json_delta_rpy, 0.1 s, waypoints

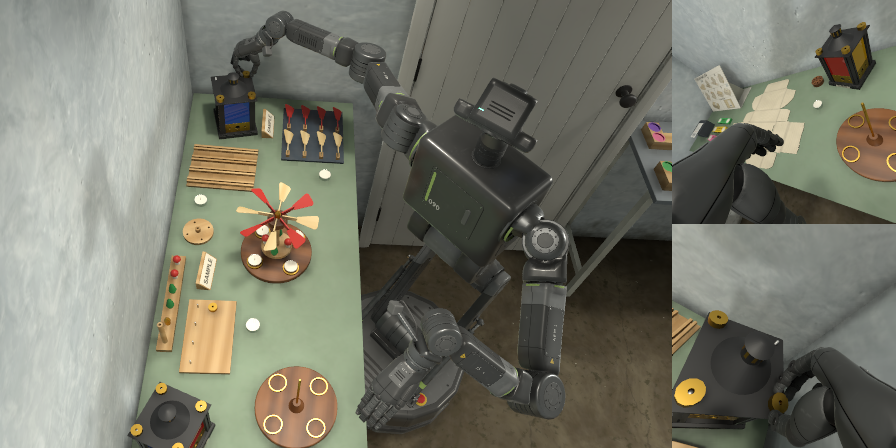R 25 -868 178, 1 1 -100, 64 -77 0, 17, tips 15 30 124, 24 63 125, 6 62 124, -10 41 65, -21 39 59. L 483 202 287, 0 0 -100, -100 0 0, 96, tips 15 12 123, 21 -106 124, 4 -106 125, -13 -107 122, -28 -104 102. Base. Camera 939 374 1521, -45 -37 -81, -74 67 10

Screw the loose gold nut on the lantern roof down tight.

{"right": {"position": {"x": -0.4, "y": 0.2, "z": 0.3}, "rotation": {"roll": -0.5, "pitch": 0.0, "yaw": -10.9}, "grip": 0.01, "thumb": {"thumb_x": 2.1, "thumb_y": 25.9, "thumb_z": -10.1}, "index": {"index_x": -2.0, "index_y": -12.3, "index_z": -4.4}, "middle": {"middle_x": -0.6, "middle_y": -9.1, "middle_z": -3.9}, "ring": {"ring_x": 0.0, "ring_y": 0.0, "ring_z": -1.5}, "little": {"little_x": 0.6, "little_y": 0.0, "little_z": -1.1}}, "left": {"position": {"x": -0.6, "y": 1.0, "z": 0.2}, "rotation": {"roll": -0.1, "pitch": 0.0, "yaw": 0.0}}, "base": {"forward": 0.1, "left": 0.1, "turn_left": 0.0}}
